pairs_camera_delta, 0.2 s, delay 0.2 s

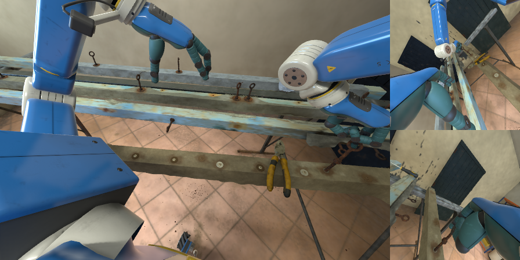R 361 31 351, 32 74 59, 74 20 -64, 0, tips 21 44 80, 16 53 126, 6 44 74. L -34 -125 350, 8 55 83, -100 8 5, 96, tips 15 13 123, 21 -106 124, 4 -107 125. Camera 1508, 0 -69 -72

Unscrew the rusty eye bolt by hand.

R: position x=-7 y=+18 z=-20 rotation rx=+0.1 ry=+0.0 rz=-0.1 grip=+1 thumb thumb_x=+0 thumb_y=+0 thumb_z=+0 index index_x=+0 index_y=+1 index_z=+0 middle middle_x=+0 middle_y=+0 middle_z=+0 | L: position x=-5 y=+0 z=+0 rotation rx=+0.0 ry=+0.1 rz=-0.1 thumb thumb_x=+0 thumb_y=+0 thumb_z=+0 index index_x=+0 index_y=+0 index_z=-1 middle middle_x=+0 middle_y=+0 middle_z=+0
